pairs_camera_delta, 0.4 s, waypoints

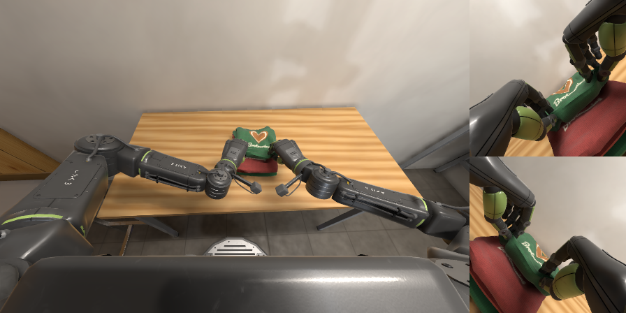R 142 -11 601, -18 5 98, -37 -93 -2, 2, tips 13 35 124, 22 51 126, 10 54 129, -13 48 122, -28 49 109. L 31 -15 608, 16 3 99, -31 95 2, 0, tips 19 -45 122, 19 -61 126, 4 -54 126, -13 -50 122, -27 -52 109. Base. Head 0 55. Camera 597, 0 -57 -82

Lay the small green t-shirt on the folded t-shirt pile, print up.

R: position x=+1 y=+13 z=-2 rotation rx=+0.5 ry=-0.1 rz=+0.0 grip=-2 thumb thumb_x=+6 thumb_y=+32 thumb_z=-15 index index_x=-3 index_y=-19 index_z=-9 middle middle_x=-5 middle_y=-15 middle_z=-8 ring ring_x=+0 ring_y=-1 ring_z=-1 little little_x=+0 little_y=+0 little_z=+0 | L: position x=+0 y=+14 z=-2 rotation rx=+0.5 ry=+0.0 rz=+0.1 thumb thumb_x=-1 thumb_y=-21 thumb_z=-11 index index_x=+1 index_y=+19 index_z=-7 middle middle_x=+1 middle_y=+8 middle_z=-4 ring ring_x=+0 ring_y=+0 ring_z=+0 little little_x=+0 little_y=+0 little_z=+0 | base forward=+0 left=+0 turn_left=+0.0
